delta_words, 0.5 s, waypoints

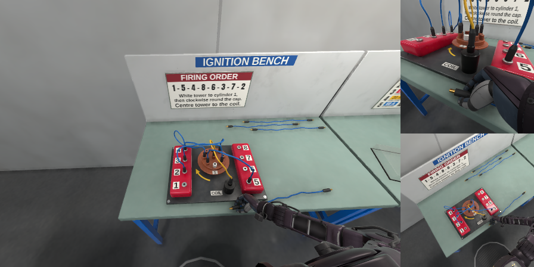R 168 737 251, -58 81 -8, -14 0 99, 8, tips 13 24 104, 13 53 106, 5 37 62, -8 34 56, -18 33 50. Base. Camera 1569, 0 71 70, 100 0 0

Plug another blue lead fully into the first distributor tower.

R down 1 near 1 tipaway 0 close 8t501519494i503478492m500500498r500500498l501500498 B500500500
